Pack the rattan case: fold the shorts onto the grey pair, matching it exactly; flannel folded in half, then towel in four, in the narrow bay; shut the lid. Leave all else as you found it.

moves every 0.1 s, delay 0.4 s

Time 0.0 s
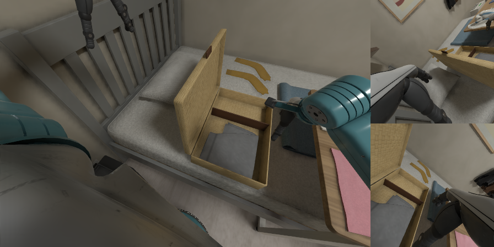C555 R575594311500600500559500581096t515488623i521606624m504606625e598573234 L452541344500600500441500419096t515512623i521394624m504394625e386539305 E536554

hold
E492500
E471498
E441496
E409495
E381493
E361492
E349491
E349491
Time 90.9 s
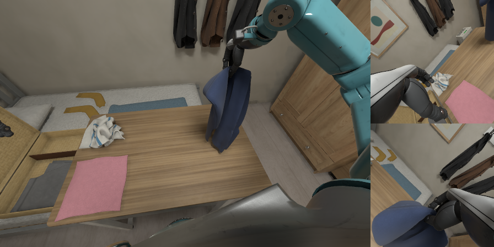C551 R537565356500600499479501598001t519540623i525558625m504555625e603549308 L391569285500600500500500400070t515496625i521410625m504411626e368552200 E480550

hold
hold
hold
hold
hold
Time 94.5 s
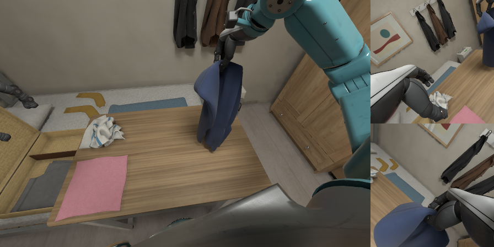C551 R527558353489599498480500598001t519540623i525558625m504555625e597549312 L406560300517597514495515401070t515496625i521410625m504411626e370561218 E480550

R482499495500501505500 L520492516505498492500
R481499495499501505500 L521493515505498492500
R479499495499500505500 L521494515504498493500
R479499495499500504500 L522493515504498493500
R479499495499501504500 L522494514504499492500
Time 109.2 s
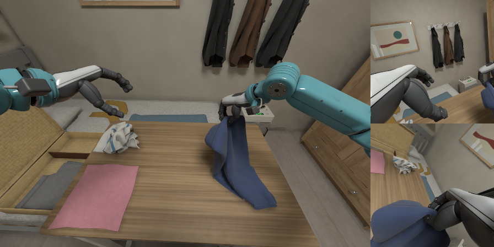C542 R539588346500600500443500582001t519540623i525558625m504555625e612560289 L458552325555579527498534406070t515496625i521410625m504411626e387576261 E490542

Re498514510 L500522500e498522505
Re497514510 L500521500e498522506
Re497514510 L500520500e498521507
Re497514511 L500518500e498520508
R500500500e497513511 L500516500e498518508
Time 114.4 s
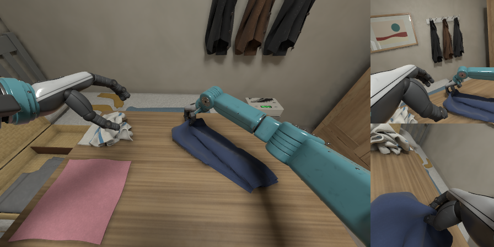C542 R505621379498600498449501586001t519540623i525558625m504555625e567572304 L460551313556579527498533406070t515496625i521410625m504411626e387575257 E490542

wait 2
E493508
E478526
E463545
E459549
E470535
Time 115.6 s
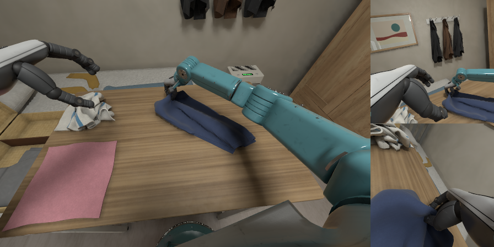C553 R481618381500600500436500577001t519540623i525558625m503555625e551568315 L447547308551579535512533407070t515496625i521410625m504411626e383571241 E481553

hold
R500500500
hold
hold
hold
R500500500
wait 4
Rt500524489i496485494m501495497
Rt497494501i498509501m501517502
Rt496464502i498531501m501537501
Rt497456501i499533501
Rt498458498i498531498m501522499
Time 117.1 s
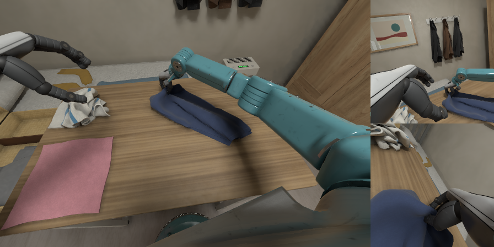C554 R477617380500600500435500576001t519540623i524558625m503555625e550568317 L446546307550579536514533407070t515496625i521410625m504411626e383571239 E480554

Rt500480498i498514498m500512499
Rt500494499
Rt500501500
Rt500502500
hold
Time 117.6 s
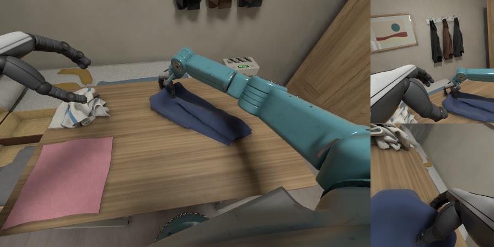C554 R477617380500600500435500576081t515497625i522595626m504591626e550568317 L446546307550579536514533407070t515496625i521410625m504411626e383571239 E480554

hold
R501495500t500502500i500499500
R502488499t500507500i500493500m500494499
R505478498t500512500i500488500m500489499
R507470497t500512500i500488500m500488500
R512465494t500512500i500488500m500488500
R518464491499499500500t500511500i500488500m500488500
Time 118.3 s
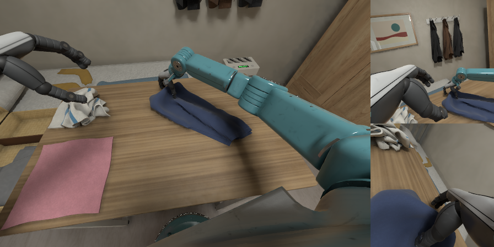C554 R478616380500600500435500576084t515498624i521596625m504597626e550568317 L446546307550579536514533407070t515496625i521410625m504411626e383571239 E480554

R526467489499497500500t500511500i500488500m500488500
R532471488500495500500t500510500i500488500m500488500
R536477487500495500500t500509500i500489500m500488500
R539480486499496500500t500509500i501495500m500495500
R541484486499496500500t500503500i501496500m500495500e541492492
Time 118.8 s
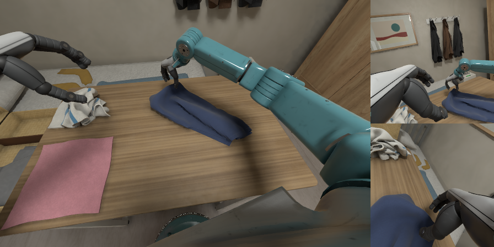C554 R484600377500600500434500575048t515515624i521577625m504578625e558563319 L446546307550579536514533407070t515496625i521410625m504411626e383571239 E480554

R541486487499496500500t500504500i500498500m500498500
R542488487499497500500t500502499i500497499
R543490487499497500500t501511497i499492498m500496499
R543492487499497500500t500502500i500499500m500499500
R543493487499497500500t500507499i500496499m500498499
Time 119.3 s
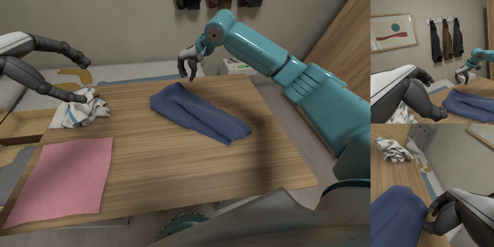C554 R503589370500600501428499570024t515526625i521566626m504566625e578560316 L446546307550579536514533407070t515496625i521410625m504411626e383571239 E480554

R543495487499497499500t499496501i500504501m500502500
R544495487500497499500
R544496488500498500500t500496501i500504501
R543497488499498500500
R539499488499498500500
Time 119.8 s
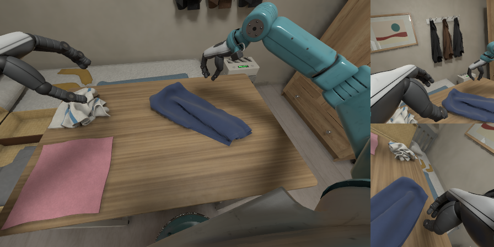C554 R525584364499600500425499566013t515533623i521560624m504563625e598557308 L446546307550579536514533407070t515496625i521410625m504411626e383571239 E480554

R534499490500498500500
R526500493
R518500496
R509500498
hold
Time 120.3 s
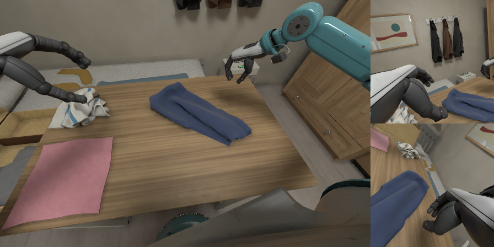C554 R547583357500600500422500563020t515529624i521564625m504565625e614550294 L446546307550579536514533407070t515496625i521410625m504411626e383571239 E480554

hold
hold
R500500499t500504500i500496500m500496500 L504503501500501501500t500495500i500507500m500506500
R500501497t501509498i500495499m500498500 L509506503499502503500t500490500i500512500m500511500
R500501496499501500500t500502500i500498500 L514510505498502505500t500489500i500513500m500512500
R501502495t500504499i500497499m500499500 L519514506497502506500t500490500i500512500m500512500
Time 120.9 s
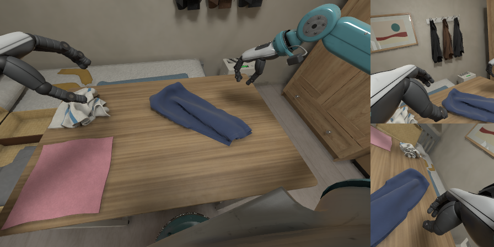C554 R554582356500600500422500562020t515530624i521564625m504565625e619547288 L446546307550579536514533407070t515496625i521410625m504411626e383571239 E480554

R500502494500502500500t501513496i500491497m500495498 L523518508497503507500t500490500i500512500m500513500
R500503493500502500500t499500500i500499500m500499500 L525519509496504507500t500491500i500512500m500513500
R501504493500502500500t501508497i500495498m500497499 L526521509496505508500t500490500i500512500m500512500
R501506493500503500500t499492503i500505502m500501502 L527521509496505508500t500489500i500505500m500506500
R500506493 L527522509496504508500t500490500i500505500m500504500
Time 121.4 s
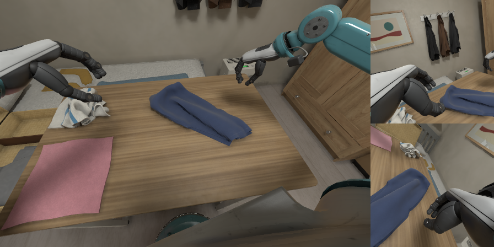C554 R554583354500600500422500563011t516535623i521560625m504562625e620546287 L452552309545583532509531405043t515484625i521426625m504425626e386571243 E480554

R500507493500502500500m500501501 L526522508496504508500t501492497i499506498m500505498
R500507493500502500500 L525522508496504509500t500499500i500502500m500502500
R501508493500503500500 L525522508496504509500t500495498i500503499m500502499
R501509492t500499500 L526522509497504508500t501486496i500507497m500504498
R501510492500502500500 L526523509496504508500t500501500i500499500m500499500
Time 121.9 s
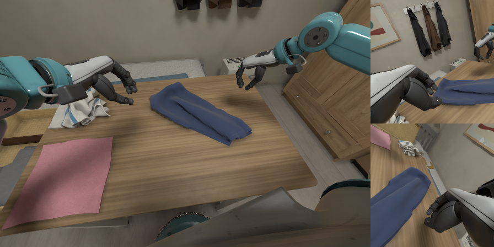C554 R554585350500600500425500566009t515536624i521559625m504560626e622544284 L465563313535591522497524403015t515469625i521439625m504438626e394571254 E480554

R500510493500503500500 L525523508496504508500t500496499i500502499m500501499
R500511493 L525523508496504508500t499508503i500494503m500497502
R500511493500502500500 L525523509496504508500t500499500i500499500m500501500
R501511493500502500500 L525523509496504508500t500504502i500497502m500498501
R501512493500503500500 L524524508497504508500
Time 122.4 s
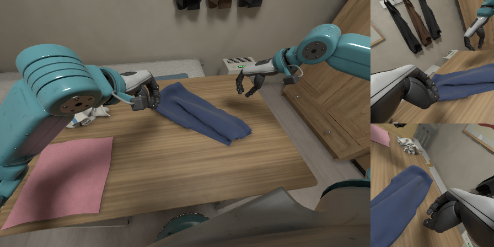C554 R554590346500600500428500570012t515534624i521560625m504560625e624541281 L478575317522597513487516402003t516461622i521444624m504442624e405571263 E480554

R501512492500503500500 L524524508497505508500t500503501i500498501
R500512492500502500500 L525524508497505508500
R500512493500502500500 L525524508497504507500
R501512492499503500500 L525523508498504504500e520497507
R501513491499503500500 L525522508499504501500e513491507
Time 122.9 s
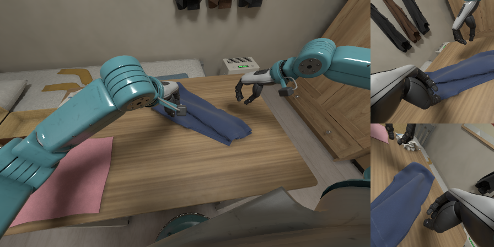C554 R554596343500600500432500573012t515533624i521560625m504560625e625540279 L490588321508600504478506403010t515466624i521440626m504440625e418571270 E480554

R501514491500503500500 L524522508500504500500e510487508
R500516492500503500500 L523523507501504499500e511486507
R500520493500504500500 L521526506500504499500e510488506
R500523494500504500500 L517528505500504499500e510495503
R500524496 L510528503500504499500e507505499
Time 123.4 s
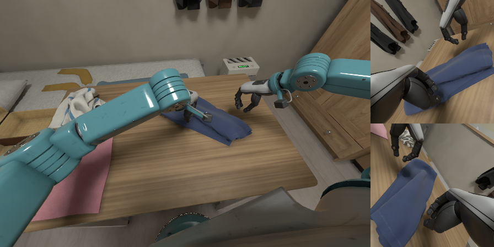C554 R555602338500600499435501576012t515533624i521560625m504560625e626538277 L503600326499600500470500405012t515467624i521439626m504440625e429568274 E480554

R500523499500501500500 L503525502
R500519499 L500520500
R500514500 L500514500
R501507500 L500507500
L500502500
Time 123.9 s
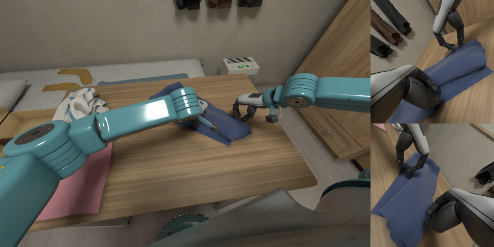C554 R555613335500600499439501580012t515533624i521560625m504560625e626540277 L511614328500600500464500407012t515467624i521439626m504440625e435565276 E480554

hold
R500501500i500501500
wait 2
Ri500502501
R500501500 L500501500
L500502500
L500502500
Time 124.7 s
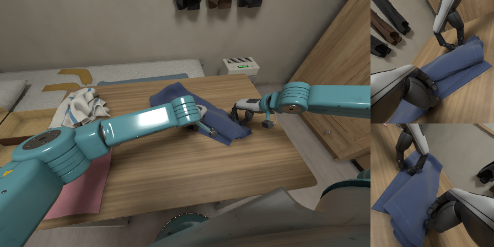C554 R555618335500600499440501580012t515534624i521560625m504560625e625543278 L511619328500600500463500407012t515467624i521439626m504440625e435568275 E480554

R500501500t500499500 L500502500
R500502500 L500502500
L500502500
Ri501500500 L500502500
hold
L500501500
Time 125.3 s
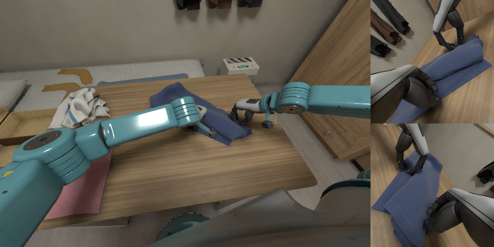C554 R555619335500600499440501580012t515534624i521561626m504560625e625543278 L511620328500600500463500407012t515467624i521439626m504440625e435569275 E480554

R500501500 L500501500
L500502500
Ri499501500
hold
Li500501500
hold
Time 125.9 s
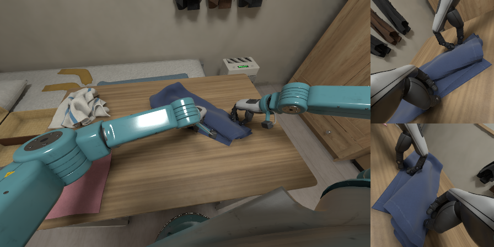C554 R555619335500600499440501580012t515533624i522560626m504560625e625543279 L511620328500600500463500407012t515467624i521439626m504440625e435569275 E480554

hold
R500501501 Li500500499
R501501502 L499501499
R503501503 L497501498
R504501504 L496501497500501500500m499500500
R506501506501499500500i501500500 L495502496
R507501507 L493502495500502501500
R507501507500499500500 L493501494
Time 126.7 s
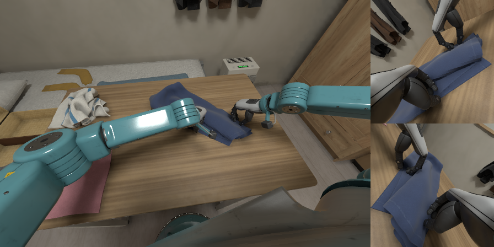C554 R555619336500600499439501580012t515533624i521560625m504560625e625543279 L511621328500600500463500407011t515466624i521440625m504440625e435569275 E480554

R507501508 L492502494500502500500
R507501508500499500500i499500500 L492502494i500501501m501500500
R507502508 L493502494499502500500
R506502507500499500500 L493502494
R507502507500499500500 L493502494499501501500
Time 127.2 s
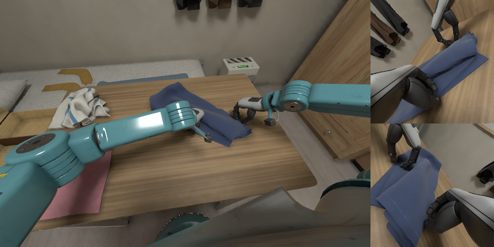C554 R558620339500600500438500579013t515533624i522561625m504560625e625543278 L508621326500600501461501408012t515466624i521439625m503440625e432570274 E480554

R507502508 L492502494499501501500
R507502508500499500500 L492502494499502500500i500502499
R506502507500498500500 L492502494500502500500
R507502507 L492502494500502500500
R507502508501499500500 L493502494
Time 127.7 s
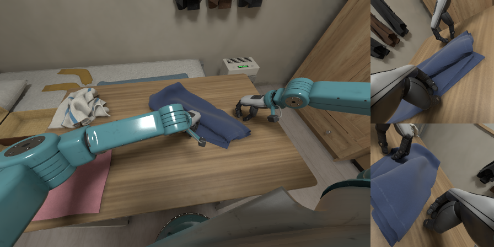C554 R562620343500600500437500578013t515533624i521561625m504560625e625543279 L505621323500600501458501409012t515466624i521439626m504439625e427570273 E480554

R506502507 L494502495499501501500
R506503505t500501500 L495502496499501501500
R505503504500499500500t499501500 L496502497m499500501
R504502503 L497502498
Rt497500500 L498502499
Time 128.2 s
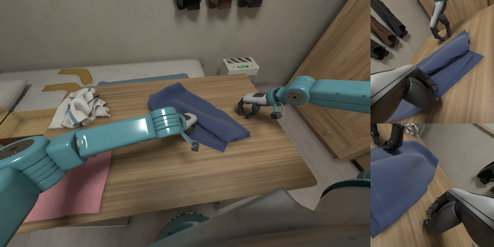C554 R565621347500600500435500576013t516533624i521561625m504560625e625544279 L501621320500600501456501410011t515467624i521440625m504439625e422571271 E480554

Rt497499500
Rt497499500i501500500
hold
Rt497498500 Lm501500500
hold
R500499500
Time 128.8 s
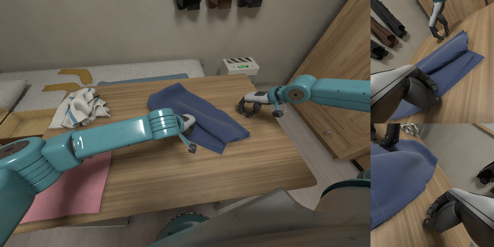C554 R567621348500600500435500576011t516534624i521560625m504560625e625544279 L500621319500600500455500411011t515467624i521440625m504440626e420571271 E480554

R500494499
R499487499t500499501i499500500
R497483497500501500500t502500500
R491484492500503500500
R486488486500506500500 Li499500500
R482492483499508500500 Lm499500500
R480496481499508500500
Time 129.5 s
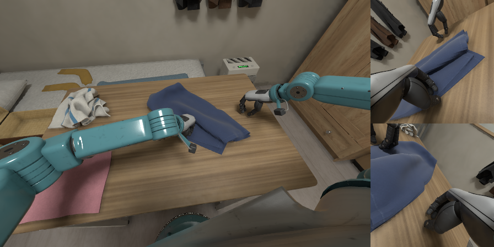C554 R567618348500600500435500576013t513532624i521560625m504560625e625543279 L500621319500600500455500411011t515467624i521440625m504440625e420571270 E480554

R480497481500507500500
R480498480500506500500 Li501500500
R481501481500507500500
R483505482500507500500
R488511487
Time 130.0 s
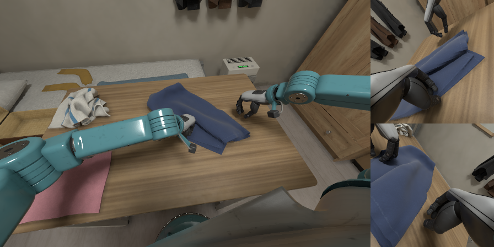C554 R558613340500600500444500583012t515533624i521560625m504560625e626540277 L500621319500600500455500411011t515467624i520440625m504440625e420571270 E480554

R492516492 Li500499500m501499500
R496516496
R498511498
R499506499 L500502500500501500500
hold
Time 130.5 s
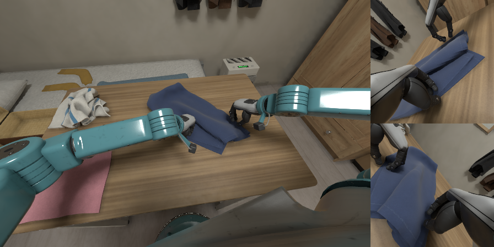C554 R550615331500600500452500588012t515533624i521560625m504560625e625544279 L500621319500600500455500411011t515467624i521440625m504440625e420571270 E480554

hold
hold
Ri501500500
R500502500
Rt500500501 Li500500501m499500501
R500503500
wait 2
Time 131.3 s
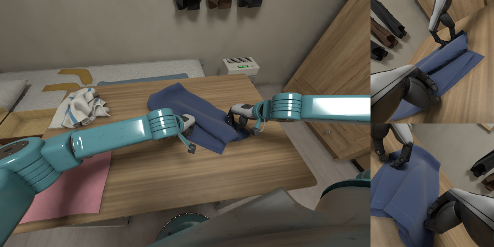C554 R549619330500600500452500588012t515533624i521560625m504560625e624547280 L500621319500600501454500411011t515467624i521440625m505440625e420571270 E480554

Li500499500
hold
Ri499501501 Lm500499501
hold
Rt500499500
Li500499500
R501503500t500499499 Lm501498500
L500502500
R500502500i501501500 Li500499500
Li500499500
Ri501501499
Rt500500501
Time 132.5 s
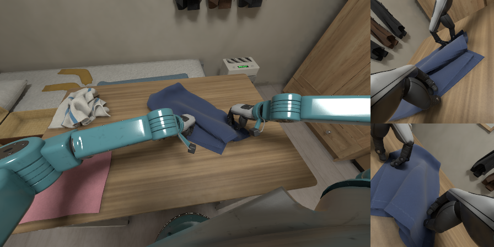C554 R550620331500600500452500588012t515534624i521560626m504560625e624547280 L500621319500600501454501411011t515467624i521440625m504440625e420571270 E480554

Lm499499501
Rt500501500i500499500m500499500
Rt501506498i499495499m500497499
Rt501509497i499493499m500496499
Rt501506498i499495499 Li500499501
R501502501t500502500i500498500m500499500 L500502500
R502502502t500499500
R504502503499499500500t500498501i500501501
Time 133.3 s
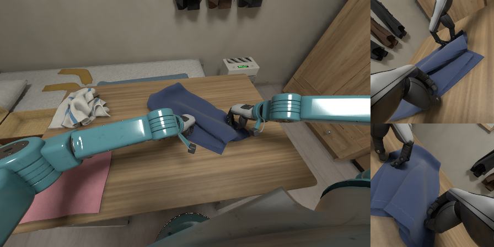C554 R550620331500600500452500588008t515536623i521558625m504558625e624547280 L500621319500600501454500411012t515467624i521440625m504440625e420571270 E480554

R506502505499498500500
R507502507500498500500t500498501i500501500
R508502507500498500500 Li500499500
R509502507500497500500
R509502508500497500500t499498501 Lm501500500
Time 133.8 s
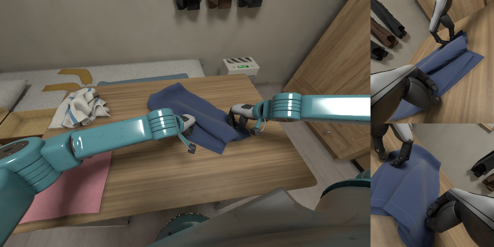C554 R550620331500600500451500587004t516538623i521556625m504557624e624547280 L500621319500600501454501411012t515467624i521440626m504439625e420571270 E480554

R508502508500497500500
R508502509500498500500
R509502509500498500500i500501501
R509502509500497500500
R509502509500497499500
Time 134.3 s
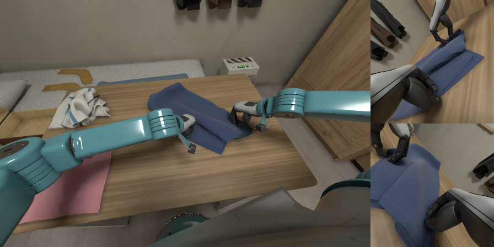C554 R554621335500600500446500584005t516536624i521556624m504556624e625545279 L500621319500600501454501411012t515467624i521440625m504440625e420571270 E480554

R508503509500498499500m500500501 Lm499500500
R508503509500498500500
R508502509500497500500
R509502509500497500500t499499500i500501500
R508503509500497500500
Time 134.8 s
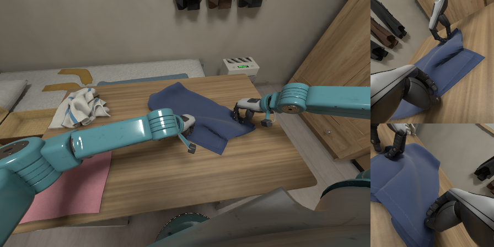C554 R558621339500600500442500582005t516536624i521556625m504556624e625544279 L500621319500600501454501411012t515467624i521440625m505440625e420571270 E480554

R507503509500497499500 Li501500500
R507502510500497499500
R508502510499497500500
R508503510499497500500 L500503500
R507503509500497500500 Li500499500
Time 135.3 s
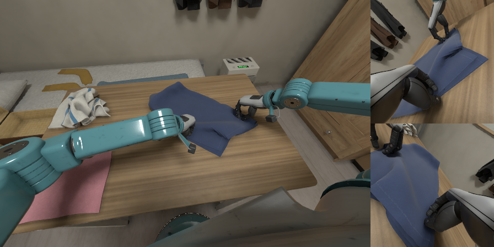C554 R561621343499600500438500579005t516536624i521556625m504556625e625544279 L500621319500600501454501411011t515467624i521440625m504440625e420571270 E480554

R507503509500497499500 L500502500i499499500
R507503510500497499500
R507502511500497499500
R507503510 L499503501m501500500
R506503509500498500500
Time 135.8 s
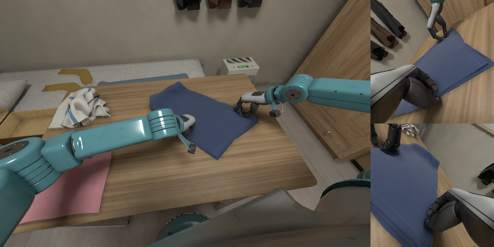C554 R564621347499600499434500575005t516536624i521556625m504556625e625545280 L500621319500600501454501411011t515467624i522440625m504439625e420571270 E480554

R505502507500498500500
R504503506
hold
R503502502
Lm499501501
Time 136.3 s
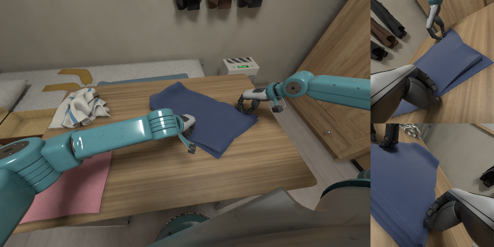C554 R566621352499600499431500572005t517537624i521556625m504556625e624547282 L500621319500600501454501411012t515467624i521439625m505439625e420571271 E480554

Li500500501
hold
R502501501 L499501500
R502495501 L498495500
R501487502500499499500 L497487501
R499478502 L496477501500501500500m500500499
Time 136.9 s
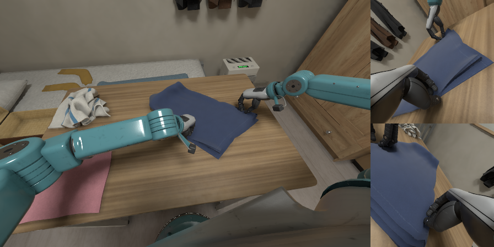C554 R566621353499600499430500571005t518537624i521556625m504556625e623548282 L500621319500600501454501411011t515467624i521440626m504440626e420571270 E480554

R494473502501498500500i500502501m500502500 L493473499500504501500i500501499
R487473502501496500500t500497501i500504501m500504500 L489474498501509501500
R482478503501495500500 L487478499501513501500
R486488502500496500500t500498500 L492487499
hold
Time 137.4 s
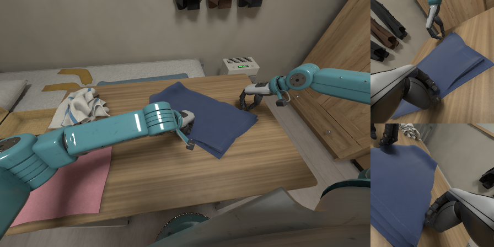C554 R566614353500600499429501571006t515536624i521557625m504556625e624546281 L499614318500600500453500412011t515467624i521439626m504440626e419568271 E480554

hold
R494498501500499500500t500498500i500501500m500502500 L497498500500502500500t500502500i500497500m500498500
R486495502500498500500t500493500i500507499m500507500 L494495499501505500500t500508500i500492500m500492500
R477492503501497500500t500488500i500512499m500513500 L490492498501508501500t500513500i500486500m500487500
R472490504501496499500t500484500i500516500m500516500 L487490498501510501500t500517500i500483500m500483500
